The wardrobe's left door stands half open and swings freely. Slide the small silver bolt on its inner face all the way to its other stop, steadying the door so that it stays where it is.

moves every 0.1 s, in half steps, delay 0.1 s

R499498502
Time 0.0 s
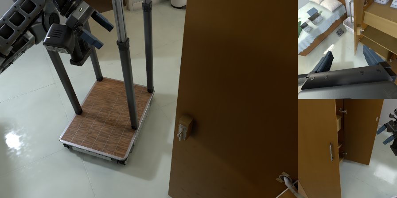C551 R462623423573566481474500403094e360625381

R511496499
R526496491
R542494479504506499500
R552494465511512499500
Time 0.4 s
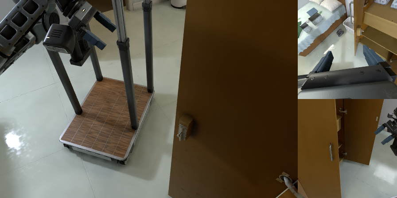C551 R467623420573566481473501404094e363625380

R554492453516520501500
R546490445521526500500
R537492440521528498500e524504497
R530494436523530499500e518506497
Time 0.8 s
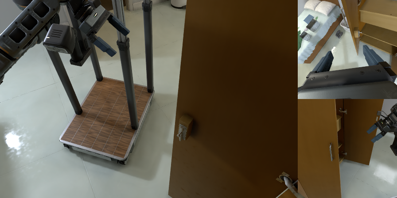C551 R477622410569569479459513410094e368624379

R524498434523530501500e513504498
R518500434523530501460e507506498
R516506434523530499460e505514497
R516512434523530499460e507514498
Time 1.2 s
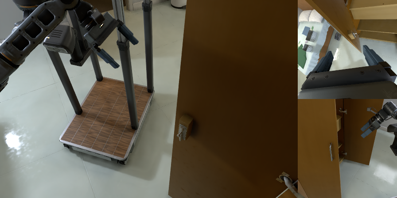C551 R482623394564573476439530427094e372626378

R515520436523528499500e507518498
R514526438523528501460e513518498
R517532443523530501463
R520538447523530499500
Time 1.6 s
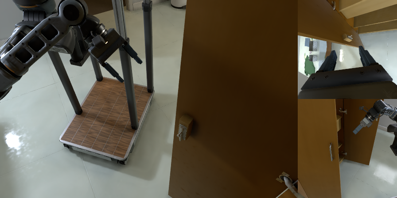C551 R486629379558578476425541448061e375629378

R521544452523530499500
R523546457523530501500
R526550462523528501500
R526554468523528499500
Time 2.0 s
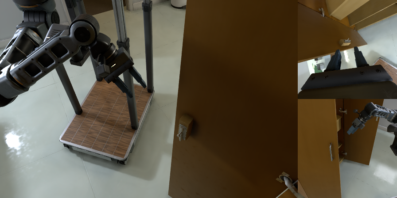C551 R491640369554582479416548473042e380635377

R527556473523530499500
R530556478523530501500e531534501
R532558483523528501500e535536502
R532558484523528501500e532534503
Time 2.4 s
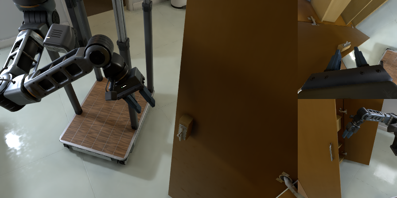C551 R497653364549585482414550500042e386642378

R533558487523530499500e536534505
R534558491523530499500
R533560493523528501500
R534560498523528501500
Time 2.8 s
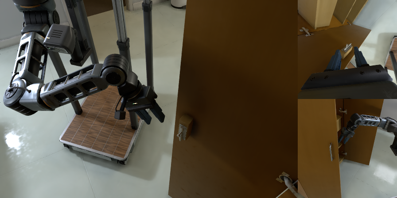C551 R505667361546588487417548528042e394649379

R534556500521528500500
R531554501521526500500
R529544502517522499500
R522534504515518500500
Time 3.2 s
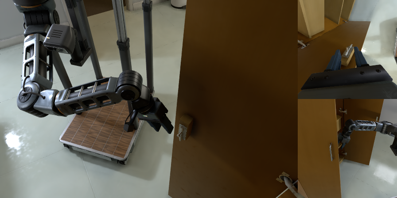C551 R512679360544589492424542550042e401655381

R515522505511514499500
R508514502506510500500
R503504503
hold
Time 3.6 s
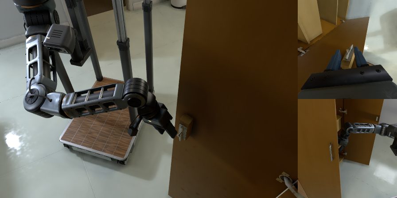C551 R514683361543590494428539558042e403657382

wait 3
R499496504
R498494506
R496492505
hold
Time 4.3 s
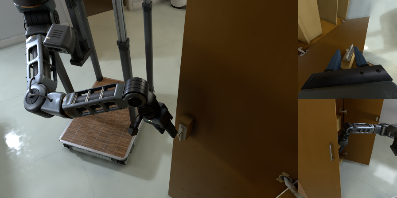C551 R514683361543590494428539558042e403657382

hold
hold
R511508505
R523522507500498500500
R531536507
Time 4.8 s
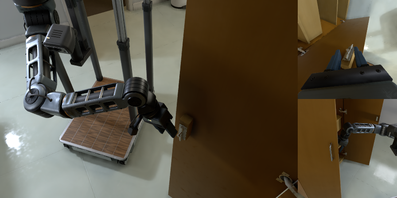C551 R516684362544590494428539557042e405657382

R529540507500498500500
R527536506
R520528504501498498460
R514520502499498498460
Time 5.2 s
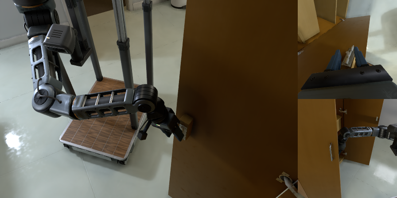C551 R522693362543590495427539556042e410661384

R506512502498500499460
R502504501500502500462
R499498502500500500500
hold
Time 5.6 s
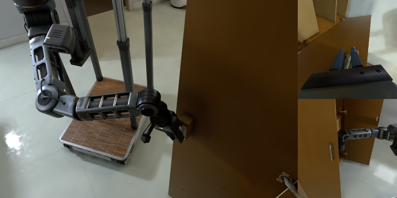C551 R524696362544590495427539556015e411662385

hold
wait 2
R499502502
R499510502
R499520502
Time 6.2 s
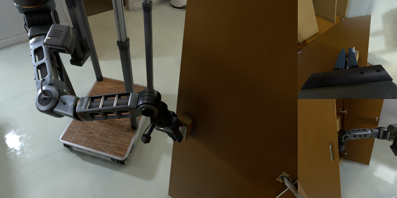C551 R524696362544590495427539556011e411662385

R499528502
R499530502
R499528504
R499524504
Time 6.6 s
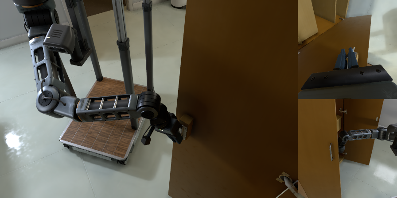C551 R524699362544589495427539556011e410664385

R499522502
R499518502
R499520502
hold
